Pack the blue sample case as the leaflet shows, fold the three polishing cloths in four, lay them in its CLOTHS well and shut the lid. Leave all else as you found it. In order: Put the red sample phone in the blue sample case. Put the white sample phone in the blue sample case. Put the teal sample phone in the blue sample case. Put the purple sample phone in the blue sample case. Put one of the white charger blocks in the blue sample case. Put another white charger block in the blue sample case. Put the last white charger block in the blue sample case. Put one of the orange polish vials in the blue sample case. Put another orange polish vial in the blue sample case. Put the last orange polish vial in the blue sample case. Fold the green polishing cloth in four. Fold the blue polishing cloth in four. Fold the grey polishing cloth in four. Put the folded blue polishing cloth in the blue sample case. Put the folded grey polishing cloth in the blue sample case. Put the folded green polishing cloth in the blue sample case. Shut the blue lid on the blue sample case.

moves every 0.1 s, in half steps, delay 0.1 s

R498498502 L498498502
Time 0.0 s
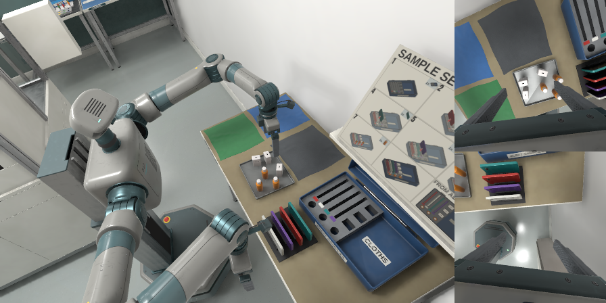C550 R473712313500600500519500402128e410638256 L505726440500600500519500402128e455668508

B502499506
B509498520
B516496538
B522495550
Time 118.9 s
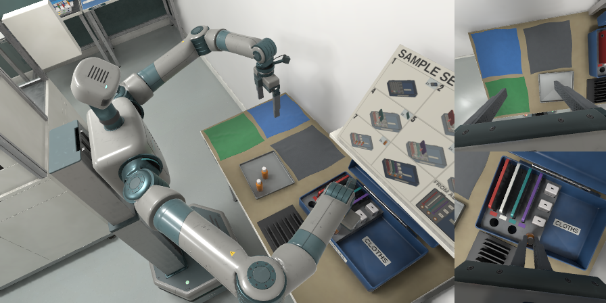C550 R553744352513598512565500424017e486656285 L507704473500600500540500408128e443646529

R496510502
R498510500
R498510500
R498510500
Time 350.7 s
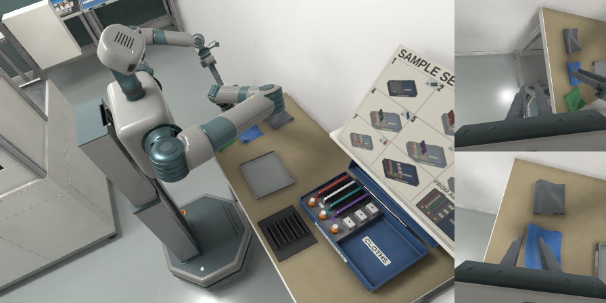C550 R477758510539591516545496411042e507668442 L447741573530589467536457417023e346655584

R500516496
R500522496
R500524494
R500526496e494514504
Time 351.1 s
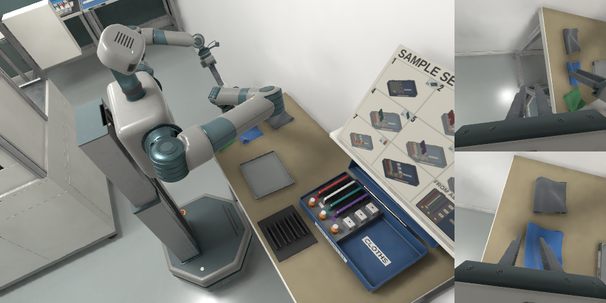C550 R477761510539591516545496411046e507670442 L447741573530589467536457417023e346655584

R500522496
R498516498
R498508498
hold
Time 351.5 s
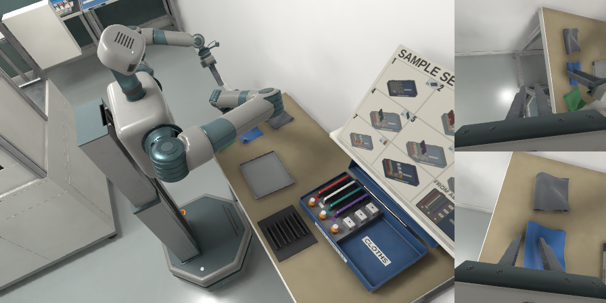C550 R478765510539591516545496411046e506672442 L447741573530589467536457417023e346655584

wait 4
R498500498
hold
R500500496500500500493
R502498492
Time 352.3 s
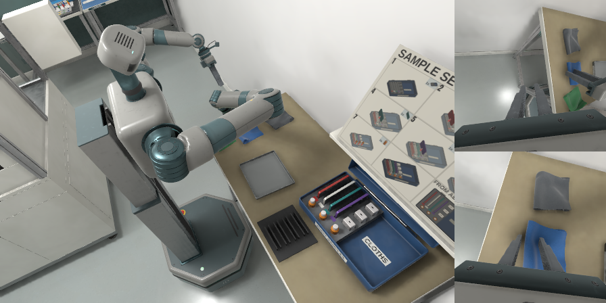C550 R478766510539591516545496411046e506673442 L447741573530589467536457417023e346655584

R503498490500500500485
R503498490
R503498490500500500492
R505500488
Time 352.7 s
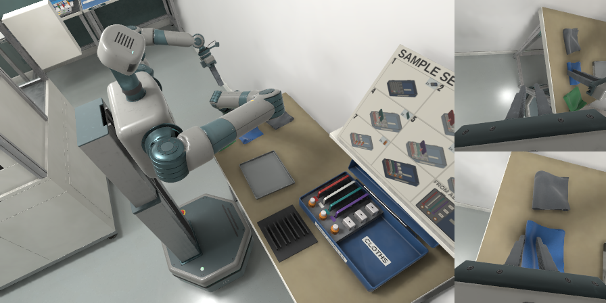C550 R478766509539591516545496411031e507673442 L447741573530589467536457417023e346655584

R505500488500500500493
R505500488
R503498490500500500493
R505500490
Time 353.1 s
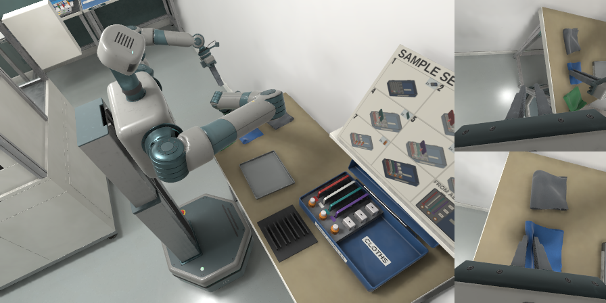C550 R479766507539591516545496411016e508673440 L447741573530589467536457417023e346655584

R505500488500500500494
R505500488500500500494
R503500490500500500495
R502500492500500500495
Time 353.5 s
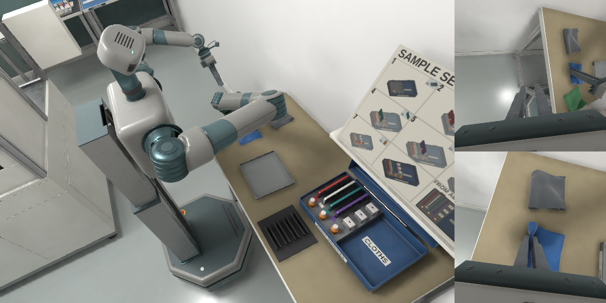C550 R480766506539591516545496411010e509673439 L447741573530589467536457417023e346655584

R500500494500500500495
R500500496
hold
hold
R500492496
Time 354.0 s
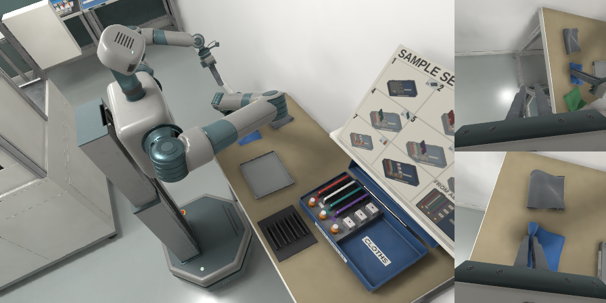C550 R480766505539591516545496411010e509673439 L447741573530589467536457417023e346655584

R500484492
R503472488
R503460486
R505448482
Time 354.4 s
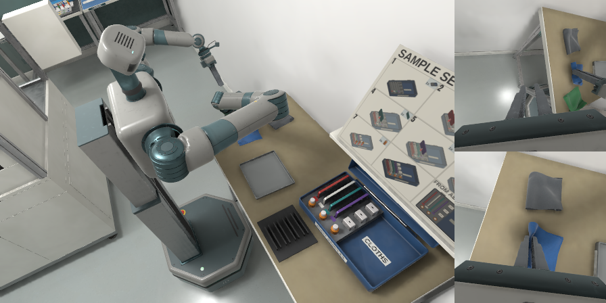C550 R480763504539591516545496411008e510671438 L447741573530589467536457417023e346655584

R507440478
R511436475e519450485
R511434473
R514434471
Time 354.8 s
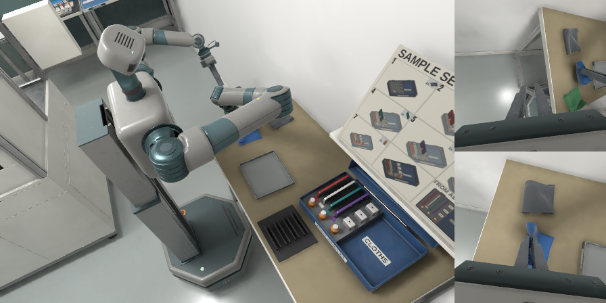C550 R482753501539591516545497411008e513665435 L447741573530589467536457417023e346655584

R514436471
R514436471
R516436471
R514438469
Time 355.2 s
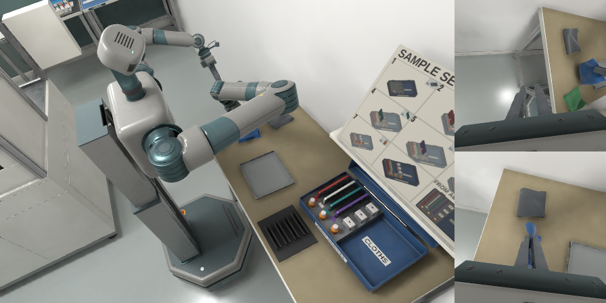C550 R484742496539591516545497411008e517657431 L447741573530589467536457417023e346655584

R518440465502500500500
R518446461e522460459
R520448459504500500500e522456455
R518456459e522462455
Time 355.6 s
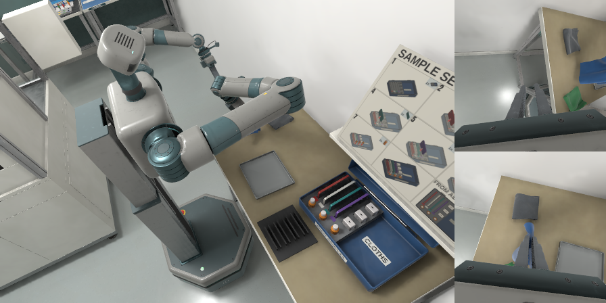C550 R487733491539591517546498411008e521650424 L447741573530589467536457417023e346655584

R518462463504500502500
R514472469
R509478476
R505486486
